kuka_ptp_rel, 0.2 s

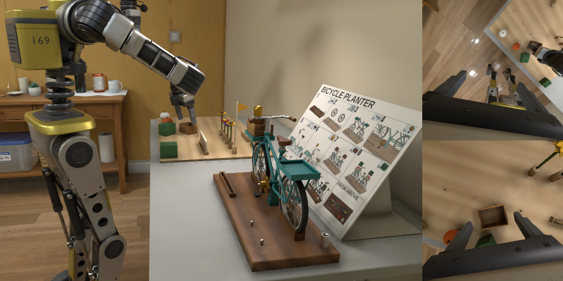R joints 54 21 -75 93 43 -86 70, 463 -49 70, 26 0 -97, -4 -100 -1, 90. L joints 122 53 -96 117 116 -98 65, 354 197 381, 0 0 -100, 0 -100 0, 110. Torso joints 485. Base. Camera -334 -1144 404, 62 73 -30, 76 -65 1

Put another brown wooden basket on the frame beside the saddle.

R: PTP_REL {A1 -1.42, A2 -0.99, A3 -0.70, A4 -3.96, A5 -1.39, A6 3.27, A7 -1.32}
